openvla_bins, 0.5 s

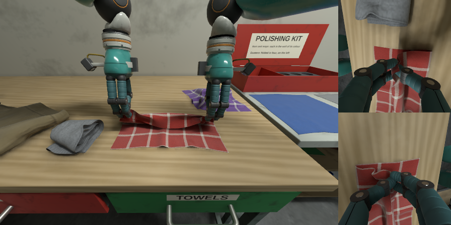R 115 7 323, -1 95 30, 0 30 -95, 0, tips 0 -6 145, 12 0 146, -12 4 147. L -118 -2 321, -1 95 31, 0 -31 95, 0, tips 0 7 145, 12 -3 147, -12 -4 146. Base. Head 0 33. Camera 1055, 0 -84 -54

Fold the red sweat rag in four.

128 140 124 119 128 128 0 128 128 128 128 128 128 128 128 128 128 143 122 119 128 128 0 128 128 128 128 128 128 128 128 128 128 128 128 128 128
